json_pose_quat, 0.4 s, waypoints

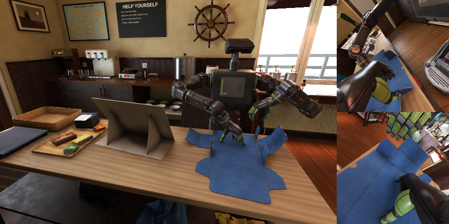R 491 1 12, 1 -1 -100, 4 100 -1, 73, tips 15 -12 123, 15 108 123, 6 44 75, -10 40 66, -21 39 59. L 375 134 120, 0 -3 -100, 2 100 -3, 40, tips 15 -19 124, 21 -74 126, 4 -74 125, -13 -75 122, -27 -77 109. Base. Camera 1386 -122 518, -90 -25 -36, -26 97 -1
{"right": {"position": [0.491, 0.001, 0.012], "rotation": [0.005, 0.018, 1.000, -0.005], "gripper": 0.073, "thumb": [0.015, -0.012, 0.123], "index": [0.015, 0.108, 0.123], "middle": [0.006, 0.044, 0.075], "ring": [-0.010, 0.040, 0.066], "little": [-0.021, 0.039, 0.059]}, "left": {"position": [0.375, 0.134, 0.120], "rotation": [0.001, -0.011, -1.000, 0.017], "gripper": 0.040, "thumb": [0.015, -0.019, 0.124], "index": [0.021, -0.074, 0.126], "middle": [0.004, -0.074, 0.125], "ring": [-0.013, -0.075, 0.122], "little": [-0.027, -0.077, 0.109]}, "base": [0.000, 0.000, 0.000]}

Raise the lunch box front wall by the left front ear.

{"right": {"position": [0.489, 0.000, -0.002], "rotation": [0.001, 0.015, 1.000, -0.002], "gripper": 0.057, "thumb": [0.015, -0.003, 0.125], "index": [0.017, 0.112, 0.121], "middle": [0.006, 0.043, 0.074], "ring": [-0.010, 0.040, 0.065], "little": [-0.021, 0.039, 0.060]}, "left": {"position": [0.378, 0.137, 0.110], "rotation": [0.001, -0.016, -1.000, 0.017], "index": [0.020, -0.073, 0.125], "ring": [-0.013, -0.074, 0.122]}}
